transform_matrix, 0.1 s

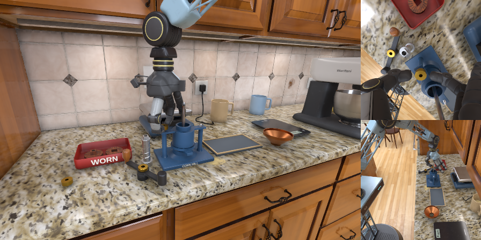R 551 518 1032, 1 0 -100, 91 -42 1, 39, tips 0 -32 158, 30 124 158, 0 30 160, -30 124 158. Camera 24 553 1234, 94 -15 -31, -16 -99 2
matrix: 0.423 0.906 0.007 0.551 0.906 -0.423 -0.001 0.518 0.002 0.006 -1.000 1.032; gripper: 0.039; thumb: 0.000 -0.032 0.158; index: 0.030 0.124 0.158; middle: 0.000 0.030 0.160; ring: -0.030 0.124 0.158

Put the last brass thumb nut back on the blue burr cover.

matrix: 0.423 0.906 0.007 0.551 0.906 -0.423 -0.001 0.518 0.002 0.006 -1.000 1.039; index: 0.030 0.125 0.157; ring: -0.030 0.125 0.158
